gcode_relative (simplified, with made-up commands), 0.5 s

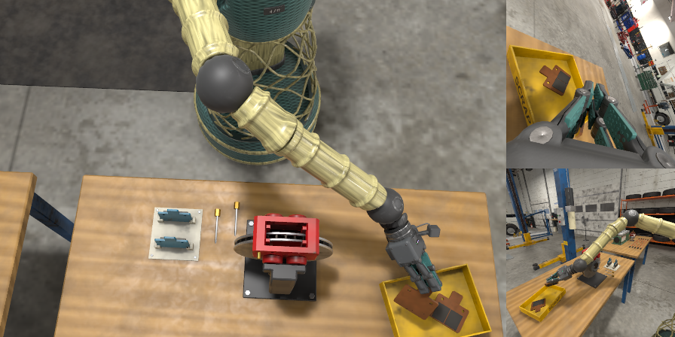R 1010 191 168, 82 33 -47, 57 -59 57, 5. Base. Camera 1100 -262 1435, -35 8 -93, 23 97 -1

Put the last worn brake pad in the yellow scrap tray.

G91 G1 X2.8 Y11.5 Z-40.8 A0.0 B0.0 C0.0 S0.1
